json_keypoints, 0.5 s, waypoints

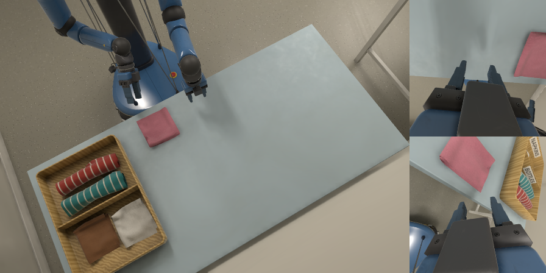R 444 -137 74, 70 -25 -68, 45 -58 68, 57. L 580 105 92, 8 1 -100, -10 -99 -2, 52. Base. Camera 1137 -102 1318, -29 11 -95, 48 88 -4
{"right": {"points": [360.4, -107.9, 154.7, 426.5, -115.0, 47.6, 461.2, -159.9, 99.8]}, "left": {"points": [569.6, 103.9, 211.7, 576.0, 69.4, 91.5, 583.5, 140.8, 92.8]}, "base": [0.0, 0.0, 0.000]}

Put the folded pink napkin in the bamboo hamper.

{"right": {"points": [314.5, -103.1, 116.8, 400.1, -112.5, 24.2, 432.6, -140.9, 91.7]}, "left": {"points": [586.9, 25.5, 202.0, 590.0, -11.9, 81.9, 594.7, 63.8, 82.4]}}
